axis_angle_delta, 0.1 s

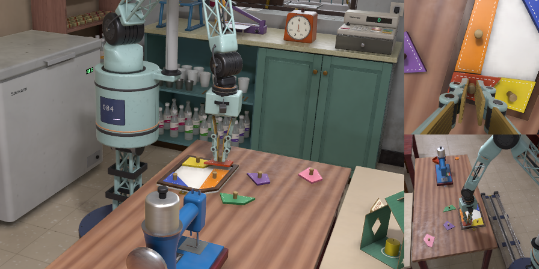R 366 595 62, 1 0 -100, 16 -99 0, 14. Camera 2113 1201 851, -87 -34 -36, -38 93 4

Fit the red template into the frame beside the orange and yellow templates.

position: 0.0 0.1 -0.6; rotation: 0.56 0.83 -0.03 0.3; gripper: 0.0
